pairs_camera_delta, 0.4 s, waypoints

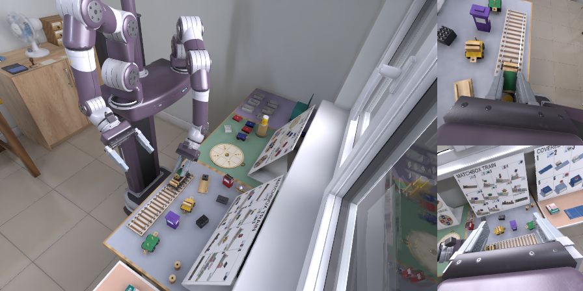R -266 41 770, 64 77 6, -58 53 -62, 94. L -176 119 1050, -42 91 4, -86 -41 32, 29. Base. Camera 891, 9 -73 -68

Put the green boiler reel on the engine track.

R: rotation rx=-0.1 ry=+0.0 rz=+0.0 | L: position x=-1 y=+7 z=+6 grip=-4 | base forward=+0 left=+0 turn_left=+0.0
